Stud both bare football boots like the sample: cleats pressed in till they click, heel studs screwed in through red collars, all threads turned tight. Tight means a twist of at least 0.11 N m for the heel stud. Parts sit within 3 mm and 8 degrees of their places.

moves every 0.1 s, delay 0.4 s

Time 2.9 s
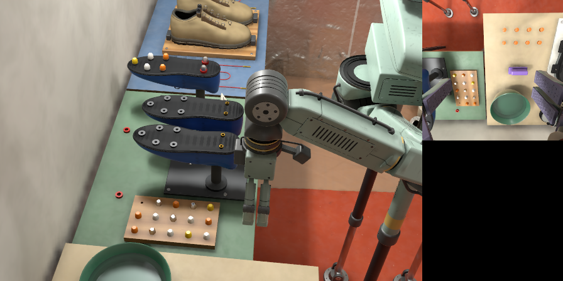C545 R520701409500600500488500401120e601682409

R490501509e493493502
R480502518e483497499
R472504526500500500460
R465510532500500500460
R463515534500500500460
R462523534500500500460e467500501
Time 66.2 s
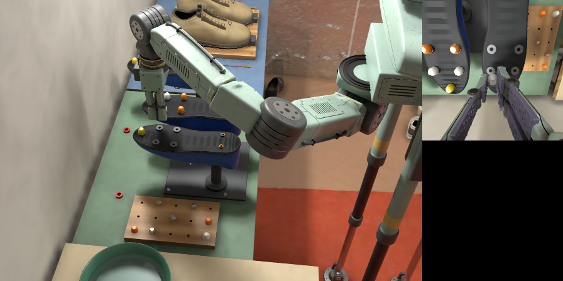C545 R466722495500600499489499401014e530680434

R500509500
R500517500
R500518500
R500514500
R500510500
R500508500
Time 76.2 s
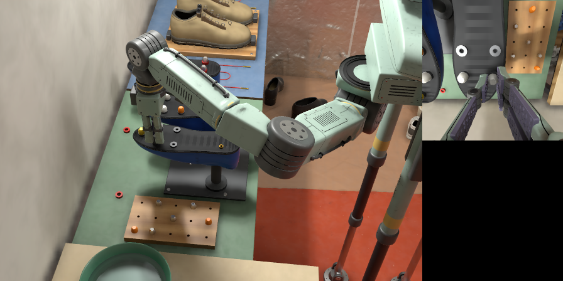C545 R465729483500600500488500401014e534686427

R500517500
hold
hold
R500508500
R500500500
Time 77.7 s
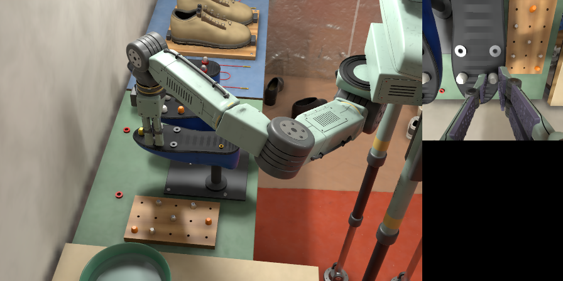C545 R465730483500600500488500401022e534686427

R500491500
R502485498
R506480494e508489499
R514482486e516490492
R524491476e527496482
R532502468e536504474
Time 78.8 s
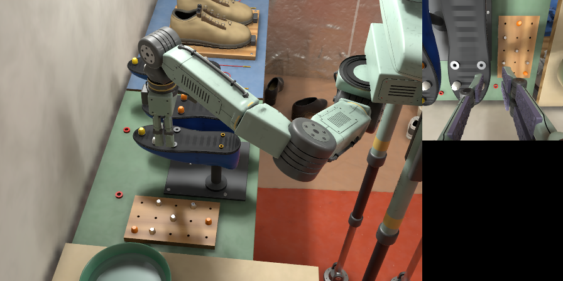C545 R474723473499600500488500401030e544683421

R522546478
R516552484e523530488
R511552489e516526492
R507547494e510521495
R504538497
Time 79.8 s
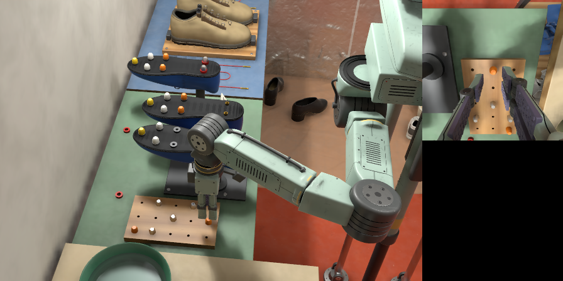C545 R497760450500600500488500401030e574706403

R500506500
R500513500
R500514500
R500510500
R500505500
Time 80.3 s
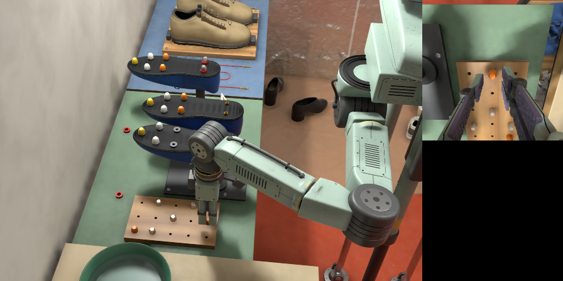C545 R497766450500600500488500401030e575708403

R500503500
hold
R500501500
R500500500500500500470
hold
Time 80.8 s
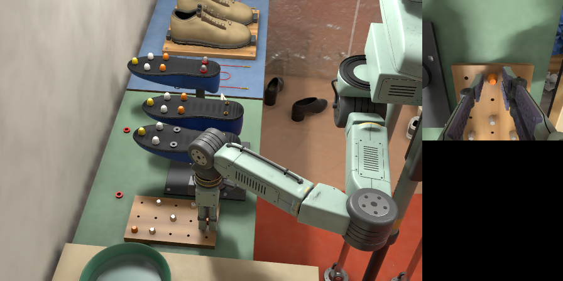C545 R497771450500600500488500401030e574711403

hold
hold
hold
hold
hold
hold
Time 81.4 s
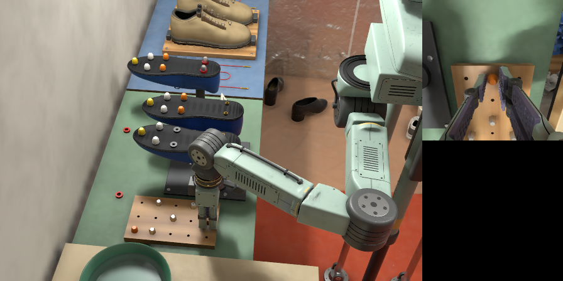C545 R497771450500600500488500401021e574712403

R500499500
R500494500
R500486500
R500473500e500485501
R500461500e500477502
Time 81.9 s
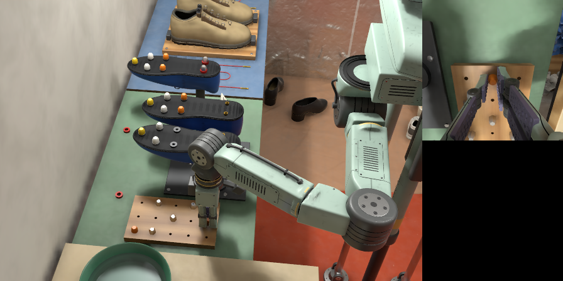C545 R497771450500600500488500401014e574712403

R500451500e499475503
R499446502e496473505
R496444509e490471507
R493447517e483471510
R487453527e474471513
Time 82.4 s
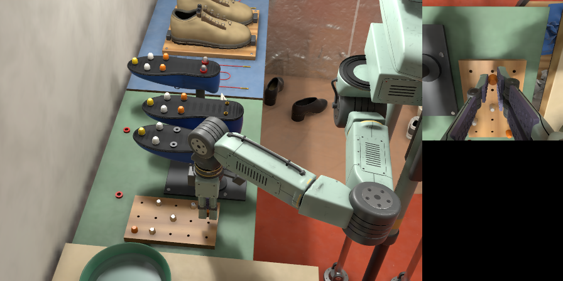C545 R497760450499600500488500401014e575706403

R483461535e468473516
R480469543e462475520
R478477548e459479523
R477485550e459483525
R476490551e459485528
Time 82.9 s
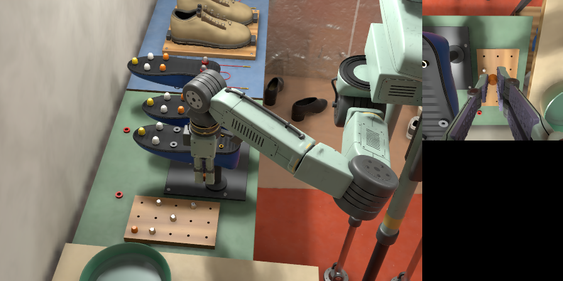C545 R494733456500600500488500401014e568691408

R478495548e464489527
R481499540e470493524
R487503527
R493507514
hold
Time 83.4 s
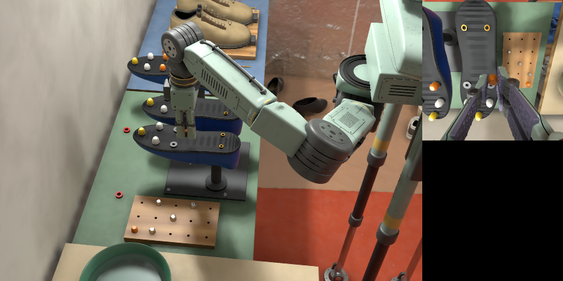C545 R483721481500600499488499401014e547680421

R500502501
hold
hold
R500509500
R500517500
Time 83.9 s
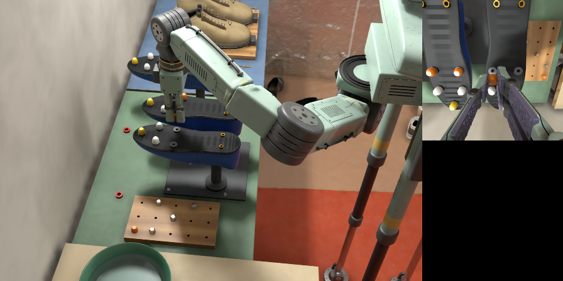C545 R477722494500600500488500401014e537678428

R500518500
R500514500
R500510500
R500508500
R500508500e501501499
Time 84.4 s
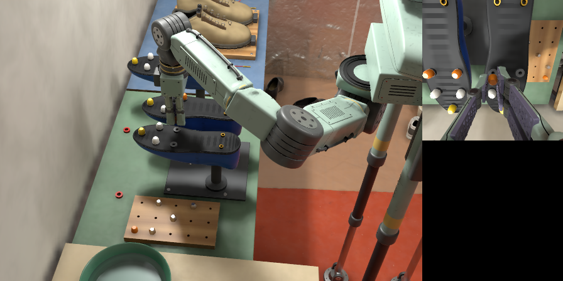C545 R477726494500600500488500401014e537680428

R500509500e501501499
R500512500
R500516500
hold
hold
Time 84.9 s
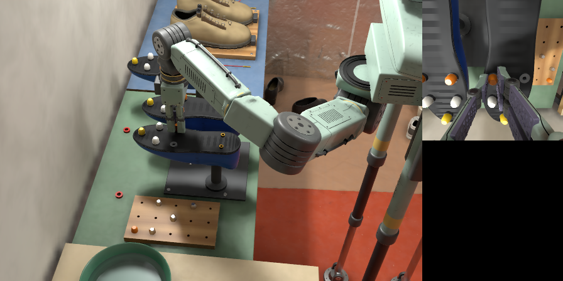C545 R477731494500600500488500401014e536682427

R500507500
R500500500
R501498500
hold
hold
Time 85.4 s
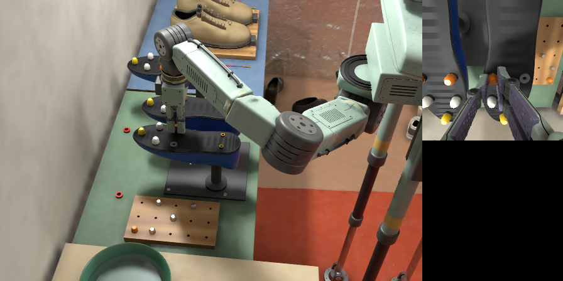C545 R477732494498600500489500401014e536683426

R501498501500500500513
hold
hold
hold
hold
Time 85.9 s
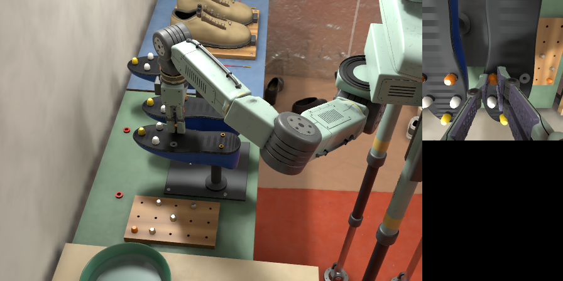C545 R477732494499600500489500401014e536683427

hold
R499497500500500500503
R499491500
R499483497e503491502
R497477493e504489503
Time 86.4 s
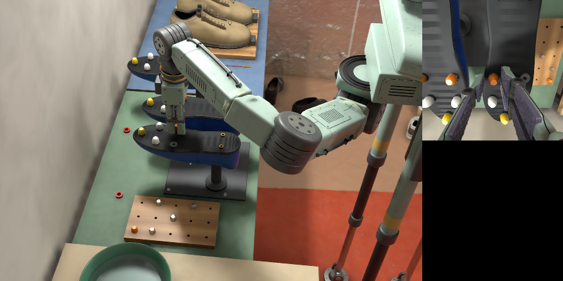C545 R478731494499600500489500401027e536682427

R492479484e505493500
R485488472e505500496
R480497460e505506492
R477504454e505510491
R476509453e503511492
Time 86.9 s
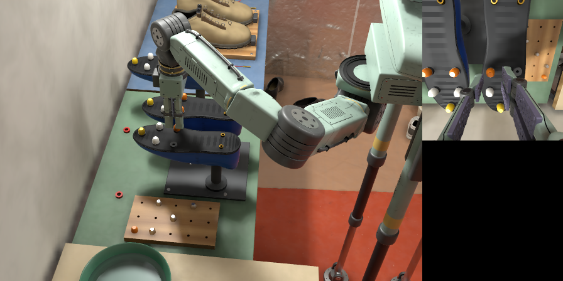C545 R476723492499600500488500401030e537679427

R475514452500500500500e502513493
R476520454e500514494
R478526457e498517494
R480532461e497519494
R483540466e498523493
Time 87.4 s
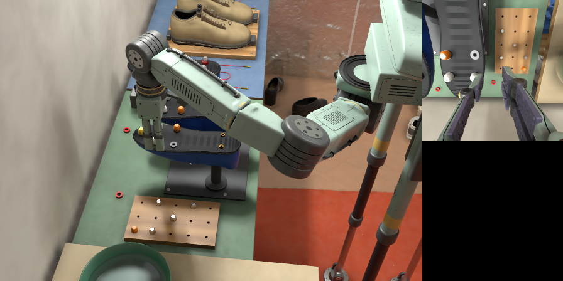C545 R465724470500600500489500401030e540683424

R486546473e498523494
R489551479e498525494
R492550487e498525495
R495546493e498524496
R498538496e499518497
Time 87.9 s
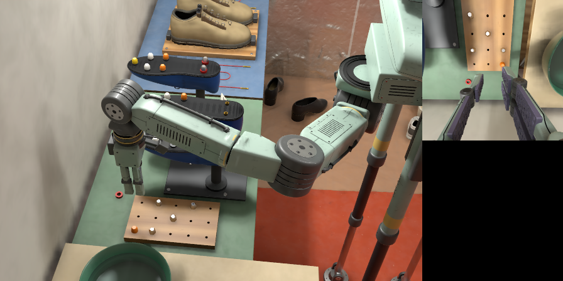C545 R455738451500600501489501401030e539692421

R500525498
R500514500
hold
hold
hold
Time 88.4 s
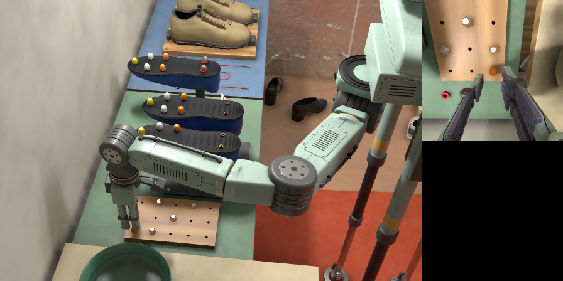C545 R451763444500600500488500401030e538704418

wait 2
R500506499
R501511499
R501512500
R500509500
R500506500
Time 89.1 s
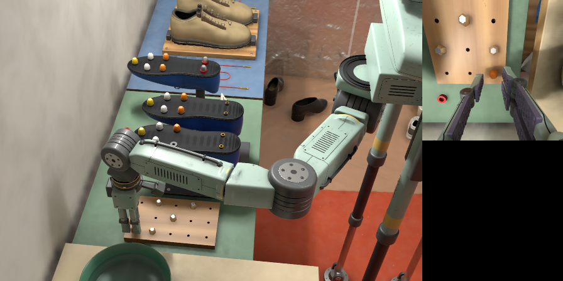C545 R451766444500600500489500401030e538706418

R500504500
hold
hold
R500500500500500500470
hold
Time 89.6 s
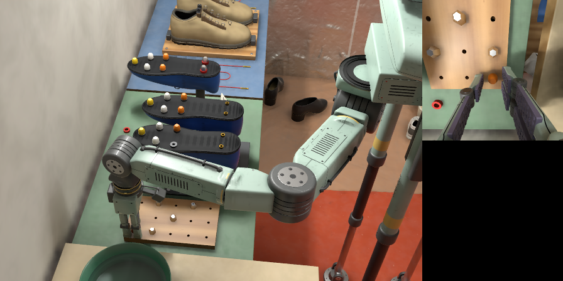C545 R451770444500600500489500401030e538709418

hold
hold
hold
hold
hold
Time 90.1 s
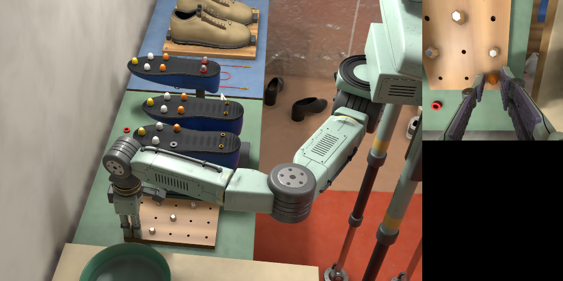C545 R451771444500600500488500401026e538709418

hold
R500499500
R500494500
R500487500
R500476500e499486502
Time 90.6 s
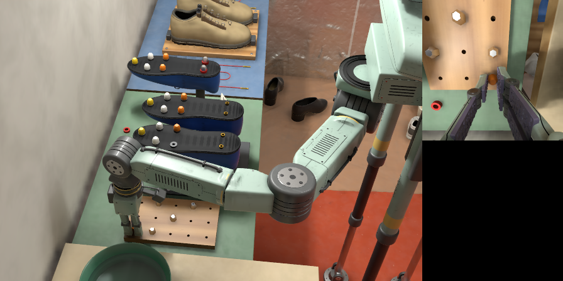C545 R451771444500600500489500401014e538709418

R501465501e499479503
R502455503e499476504
R504450506e502475504
R507449511e502475505
R510450515e503475505
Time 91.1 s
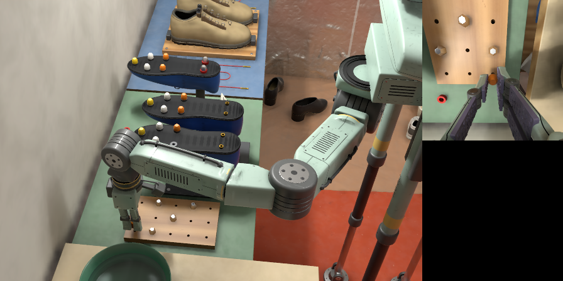C545 R451764444500600500489500401014e538706418

R514454521e503476505
R518458527e506477504
R521467533e505481504
R524473537e505485503
R526481541e505486503
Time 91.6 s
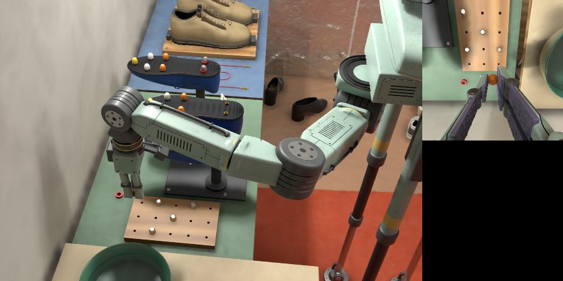C545 R455738449499600500489500401014e539693420

R528486543e503487504
R525492539e502491503
R521497533e500494503
R514502522
R508505512
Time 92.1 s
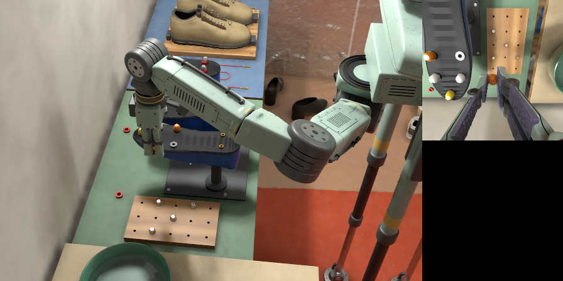C545 R467723468499600500488499401014e542683422

R503504505
hold
hold
hold
R500509500
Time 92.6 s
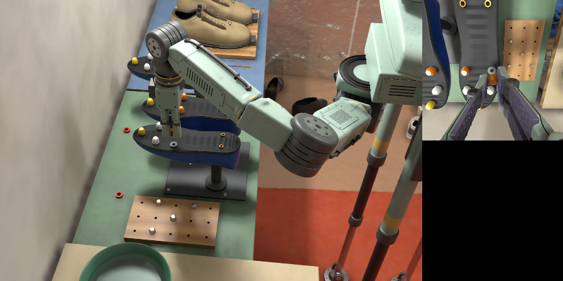C545 R476722480500600500488500401014e543680423

R500517501
R500518501
R500514500
R500510500
R500508500e501500499
R500508500
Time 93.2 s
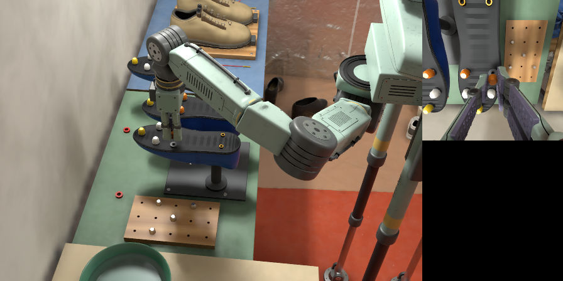C545 R476725480500600500488500401014e543682422

R500510500
R500513500
R500517500
R500517500
hold
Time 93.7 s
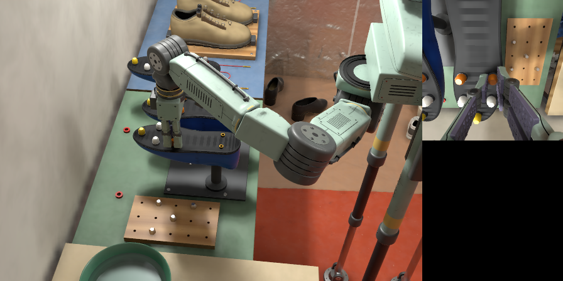C545 R476731481500600500489500401014e543684421

hold
R500507501
R500499501
R500498501
hold
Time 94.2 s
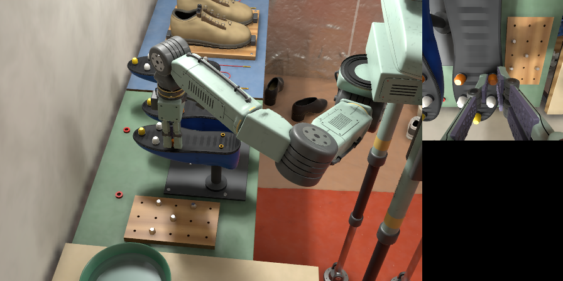C545 R476731480498600500489500401014e543685421

hold
R500497501500500500513
hold
hold
hold
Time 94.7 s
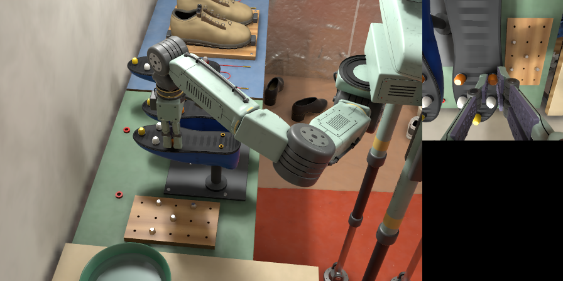C545 R476731480500600500489500401014e542685421

R500501499
hold
R500497500500500500507
R500492500
R498483500e500490505
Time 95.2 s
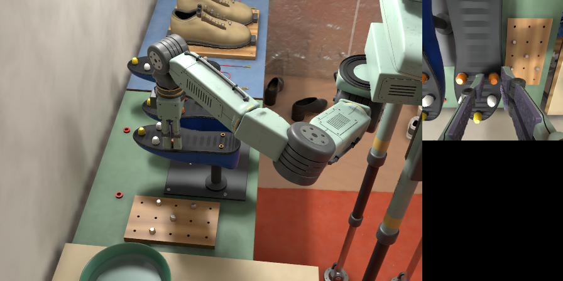C545 R476731481500600500489500401027e542684421

R494474499e498486508
R484472498500501500500e491488512
R470479496500502500500e481494517
R458491494e474500521
R449500493500502500500e469504524
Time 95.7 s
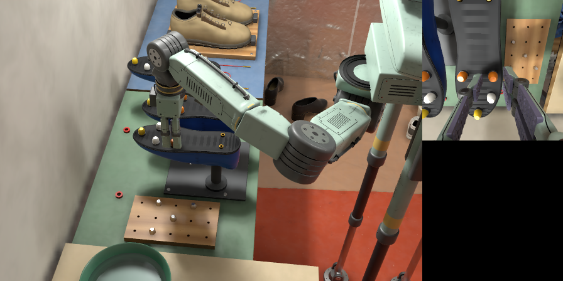C545 R475727480500600500489500401034e542683422

R448510493e469509524
R451520493500502501500e470513523
R456531494
R466540495499502501500
R477549496499502501500
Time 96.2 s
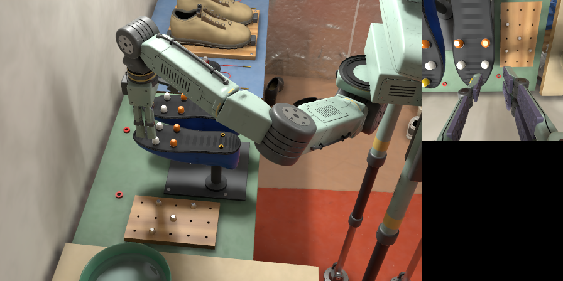C545 R458719478500600500486500401034e532680431

R488554498500502501500e495525495
R496555499500502501500e499524491
R499555500e500524491
R500553500500502501500
R500548500
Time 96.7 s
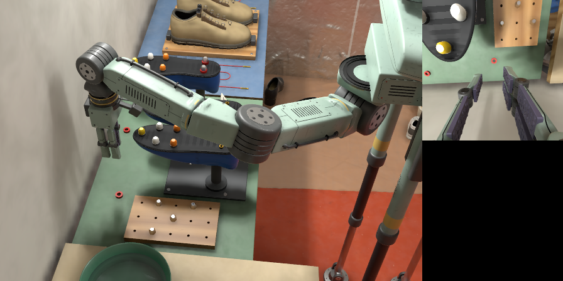C545 R438735476501600500483500402034e519691440

R501537500
R500524500500501500500
R500513500
hold
hold
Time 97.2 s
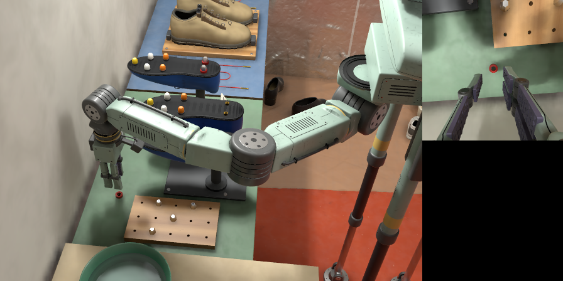C545 R437761475500600500480500402034e519704436

hold
R501506499
R501511498e502501498
R501512499
R500508500
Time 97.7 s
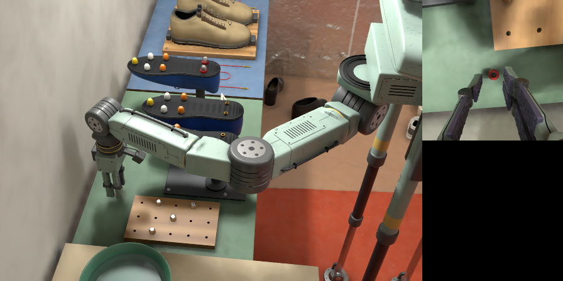C545 R437770476500600500479500402034e519708436

R500506500
R500504499
hold
R500500500
R499500500500500500481
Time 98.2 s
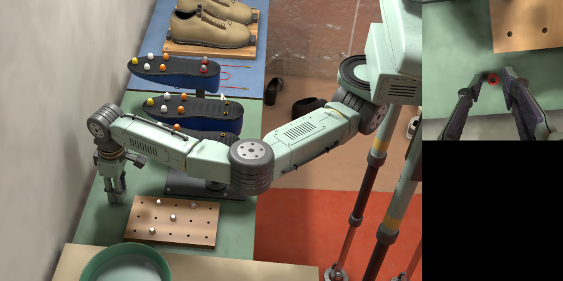C545 R438774475500600500479500402034e519709435

hold
R500500500
hold
hold
hold
hold
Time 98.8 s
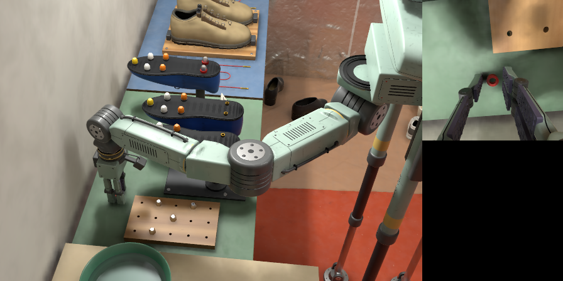C545 R438775475500600500479500402030e519710435

hold
R500494500
R500486500
R500472500
R500461500
R500451500e501475504
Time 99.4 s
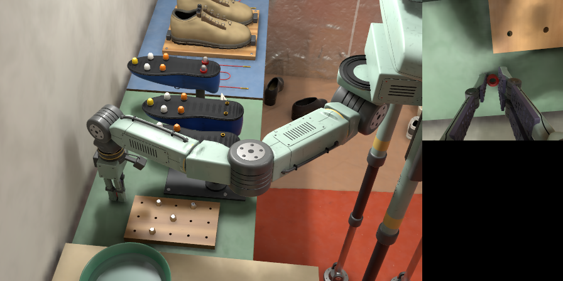C545 R438775475500600500479500402019e519710435

R500446500e500470507
R500444501e500471509
R502445502e501474509
R507448505e505475506
R515453509e508476502
